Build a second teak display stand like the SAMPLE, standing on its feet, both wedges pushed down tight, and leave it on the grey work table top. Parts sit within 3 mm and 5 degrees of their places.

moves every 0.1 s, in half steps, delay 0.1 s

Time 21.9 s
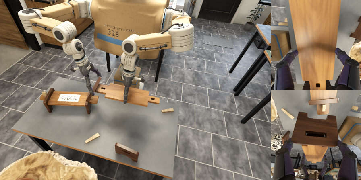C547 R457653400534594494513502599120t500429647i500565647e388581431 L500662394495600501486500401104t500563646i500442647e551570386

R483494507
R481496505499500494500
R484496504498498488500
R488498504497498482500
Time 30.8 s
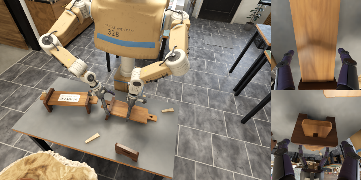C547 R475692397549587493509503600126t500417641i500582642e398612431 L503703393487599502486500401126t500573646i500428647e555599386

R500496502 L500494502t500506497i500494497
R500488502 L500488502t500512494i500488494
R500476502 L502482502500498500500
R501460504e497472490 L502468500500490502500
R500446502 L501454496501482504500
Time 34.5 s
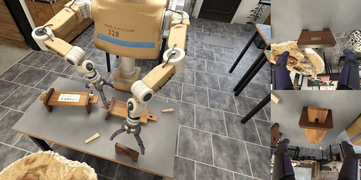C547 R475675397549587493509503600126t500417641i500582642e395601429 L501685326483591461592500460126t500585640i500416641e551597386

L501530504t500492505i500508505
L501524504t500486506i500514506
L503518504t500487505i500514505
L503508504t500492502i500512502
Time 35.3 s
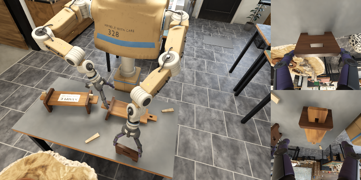C547 R475675397549587493509503600126t500417641i500582642e395601429 L501693326484591461592499460124t500576644i500435646e548603388

Lt500483505i500527504
Lt500485504i500527503
L501498506500498500500t500481506i500533500
hold
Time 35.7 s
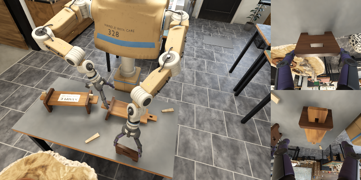C547 R475675397549587493509503600126t500417641i500582642e395601429 L502692326483591461592500460120t500573646i500437648e548603388

Lt500481506i500532500
L503496504i500531501
L503492504
L501484504
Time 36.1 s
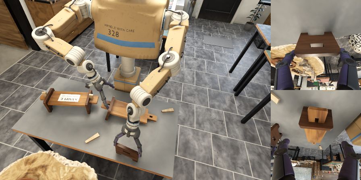C547 R475675397549587493509503600126t500417641i500582642e395601429 L502692326484591461592499461120t500574646i500437647e548603388

L503474504
L503466504
L501464504
L503466504
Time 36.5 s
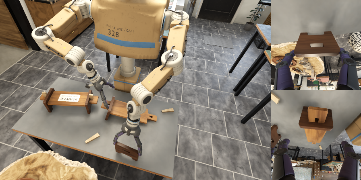C547 R475675397549587493509503600126t500417641i500582642e395601429 L502687326484590461592500461120t500573646i500436647e550600387

L501472504
L501478504
hold
hold
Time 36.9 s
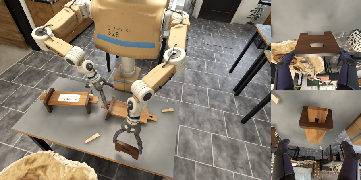C547 R475675397549587493509503600126t500417641i500582642e395601429 L501683326484591461592500461120t500573646i500436647e552597386

hold
B500501504
L503494506 B499503515
B497505530
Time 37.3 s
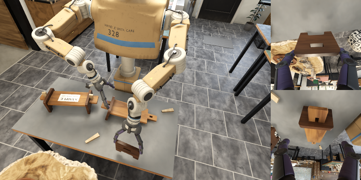C547 R476675397549587493508503600126t500417641i500582642e396601428 L503683326484591461592499462120t500573646i500436647e552597386

L505496503 B495508545
R505498503500500502500 B493511557
B492512566
B492512569
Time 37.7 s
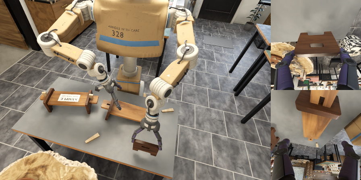C547 R493675396549587500494503600126t500417641i500582642e407601416 L530683329490591459597499476120t500573646i500436647e567597395

B493513568
B493512563
B494510556
B495508542
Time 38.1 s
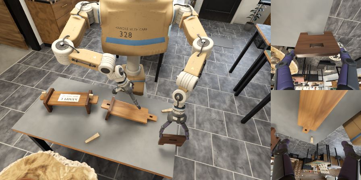C547 R515675398547587510474503597126t500417641i500582642e427601401 L565683341498591458600500495120t500573646i500436647e589597412

B497506528
B499502513
hold
hold
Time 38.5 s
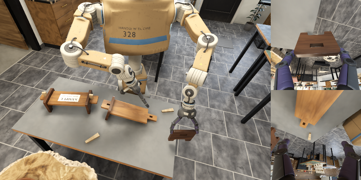C547 R523675400547588513467503594126t500417641i500582642e437601396 L576683346501591458600500502120t500573646i500436647e597597422

R498496502
hold
hold
hold
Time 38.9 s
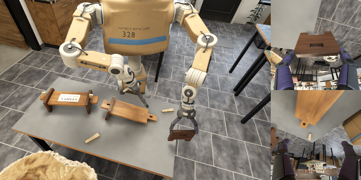C547 R522675400547587513468503595126t500417641i500582642e437601396 L576683346501591458600500502120t500573646i500436647e597597421

hold
R492502501498504502500t500506503i500491505 Lt500482505i500533501
R484506498497510507500
R471514494498518514500i500497502
R458522490497526523500t500502502i500497502
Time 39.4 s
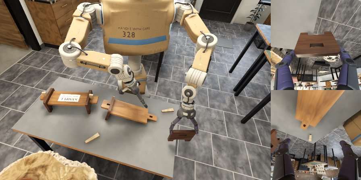C547 R521676400545588511471503596126t500422644i500576645e437601396 L576683346501591458600500502120t500573646i500436647e597597421

R446532488498536529500t500502501i500498501
R439538487499540533500t500503501
R439540487501538532500t500505502i500493503
R450536487500532528500t500501501i500499501
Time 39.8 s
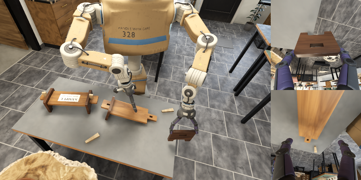C547 R509683396528596501495500600126t500425645i500573647e438601396 L576683346501591458600500502120t500573646i500436647e597597421

R464528491501524520500i500501499
R477518495502516512500
R488510498501508506500
R496504501
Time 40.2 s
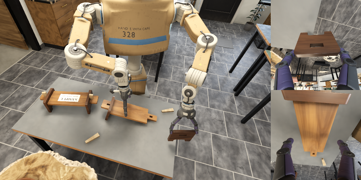C547 R501690394513599499514500599126t500426646i500572647e441603396 L576683346501591458600500502120t500573646i500436647e597597421

hold
hold
hold
R498504502
R498510502
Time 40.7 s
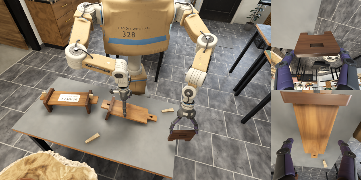C547 R500691393513599498515500599126t500426646i500573646e442603396 L576683346501591458600500502120t500573646i500436647e597597421

R500518502500500502500
R500524502
R500530502
R500532502
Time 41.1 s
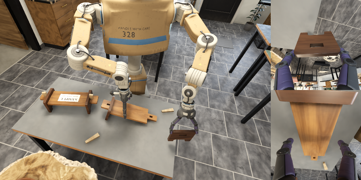C547 R500695393512599499515500599126t500426646i500573646e443606397 L576683346501591458600500502120t500573646i500436647e597597421

R498526502
R498518502t500505499i500493500
R500512502t500512499i500487500
R500504502t500511499i500488500
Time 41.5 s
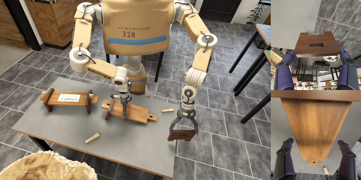C547 R500702393512599499515499599126t500428647i500571647e444609398 L576683346501591458600500502120t500573646i500436647e597597421

Rt500509500i500488500
Rt500498501i500488500
Rt500500502i500494501
Rt500509503i500485502
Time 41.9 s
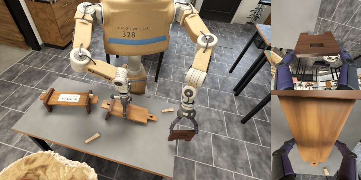C547 R500703393512599499515500599107t500435646i500559646e444610398 L576683346501591458600500502120t500573646i500436647e597597421

Rt500520503i500476501 Lt500483505i500534501
Rt500520503i500473501
Rt500522501i500470499
Ri500469499
hold
R499496504500500498500t500520502 L497496508500504500500
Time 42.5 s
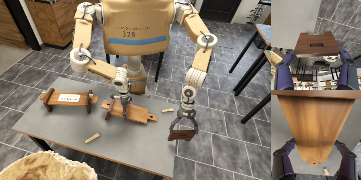C547 R500703393512599498515500599104t500437646i500557647e444610398 L576683346501591458600500502120t500574646i500437647e597597421

R497494505499500496500 L496496513498510500500
R492490503499500492500 L493494519498518500500
R490486503499500490500 L490494526498526500500
R488482504498500486500 L485496533496538501500
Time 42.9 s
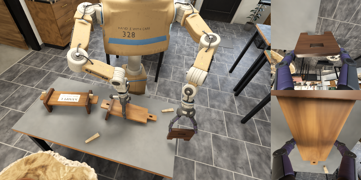C547 R499702393516599498514500599104t500437646i500557647e441610398 L574682348497590457600500492120t500574646i500437647e600596422

R486478504496500484500 L481496539494546501500
R482474503495500482500 L480496543494550501500
R482476503497500480500 L480496543494550503500
R482478505497500480500 L478498544496552503500
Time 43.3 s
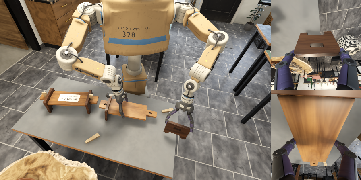C547 R497698394527596495514501599104t500437646i500557647e429610400 L570682356482588457591499459120t500574646i500437647e611595426

R482480505497500480500 L478498544496554503500
R482482505499500482500 L480496543497552505500
R484484504500500484500 L480496541497552505500e513492506
R488484504498500486500 L480496541497552505500e507492503
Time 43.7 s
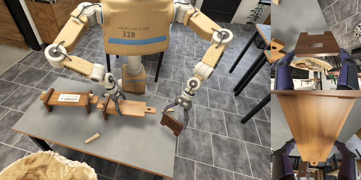C547 R493694394540591494514500599104t500437646i500557647e415610404 L565682365464587465569499427120t500574646i500437647e618594430

R490486503499500490500 L478496542497552505500e502496502
L478496542497552507500e495498495
R498494502500500498500 L480498541499552506500e489496494
R498496502 L479496539499552506500e482498488
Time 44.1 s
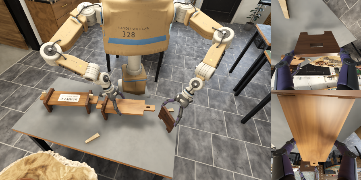C547 R492693394545589493515500599104t500437646i500557647e409610407 L560682374450584480535498406120t500574646i500437647e620592430

L478498542499550504500e478496487
L477498538499544504500e473496484
L474496532499540504500
L475496526501530504500
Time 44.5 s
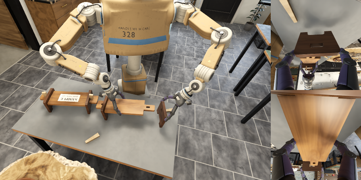C547 R492693394546589493515500599104t500437646i500557647e409610407 L555682383443582498500498400120t500574646i500437647e616591428

L477498520500520502500
L482498513500510500500
L485496508500504500500
L491496505t500484505i500535501
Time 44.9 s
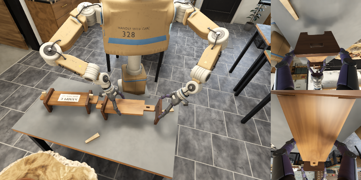C547 R492693394546589493515500599104t500437646i500557647e409610407 L550682386442581506486498401120t500574646i500437647e612591426

L497496505
hold
hold
L500498502
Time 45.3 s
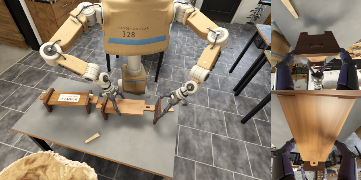C547 R492693394546589493515500599104t500437646i500557647e409610407 L549682387442581507486498401121t500574646i500437647e611591426

hold
hold
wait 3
R503494504
hold
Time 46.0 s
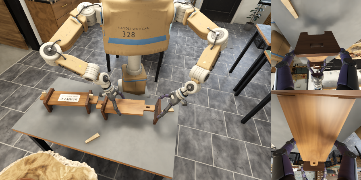C547 R492693394546589493515500599104t500437646i500557647e409610407 L549682386442581507486498401121t500575646i500437647e611591426

hold
R500496502
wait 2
L497496505500502502500
L493496505501502504500
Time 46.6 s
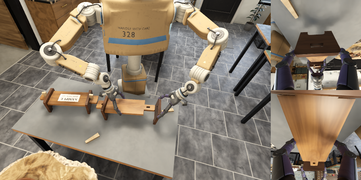C547 R492692394546589493515500599104t500437646i500557647e409610407 L549682386442581507486498401121t500575646i500437647e611591426

L491498505501500504500
L489498506501500504500
L489496506
L491496505
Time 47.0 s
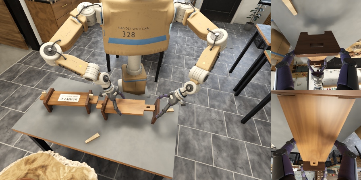C547 R492693394546589493515500599104t500437646i500557647e409610407 L547683387440580508485498401121t500575646i500437647e611592425

L495496505
L499494504
L500492502
L498490502500500498500
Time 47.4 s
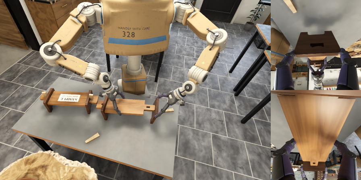C547 R492692394546589493515500599104t500437646i500557647e409610407 L546682387440580508485498401121t500575646i500437647e610592425

L497490505499500492500
L495492505498500484500
L492492503497500480500
L490494503497500480500
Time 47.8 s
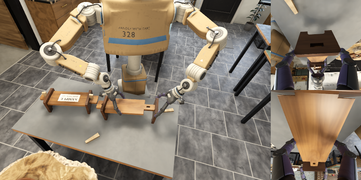C547 R492692395546589493515500599104t500437646i500557647e409609407 L545681388446584507485499401121t500575646i500437647e609590424

L490494503497500480500
L493494505497500480500
L492494503497500482500
L490496503498502484500
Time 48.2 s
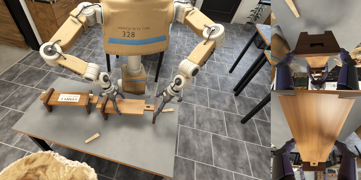C547 R492692394546589493515500599104t500437646i500557647e409609407 L543681388459591505485499401121t500575646i500437647e602585422

L489496506498502488500
L491496505499500492500
L495496505
hold
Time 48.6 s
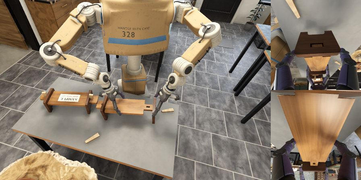C547 R492692394546589493515500599104t500437646i500557647e409609407 L541681388467594504485499401121t500575646i500437647e597583420

L501498504
hold
hold
L500496502
hold
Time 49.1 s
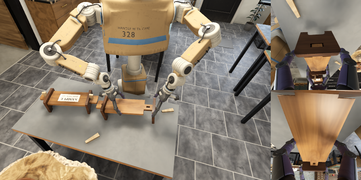C547 R492692394546589493515500599104t500437646i500557647e409609407 L541681388467594504484499401121t500575646i500437647e596583420

hold
R502498502 L499500504
R502500502498500502500 L495504505
R504502501499500504500 L490510503498498502500
R506502501501500506500 L486514504499498504500
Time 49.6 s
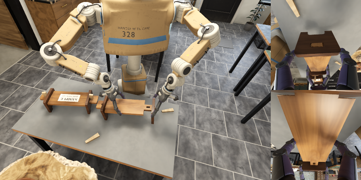C547 R492693394545589493515500599104t500437646i500557647e409610407 L540682388467594504485499401121t500575646i500437647e595584420

R508504501501500508500 L484516504499500506500
R508504503499500508500 L485516506501500506500
R508504503499500508500 L485516506501500506500
R508504503501500506500 L483516507499500508500
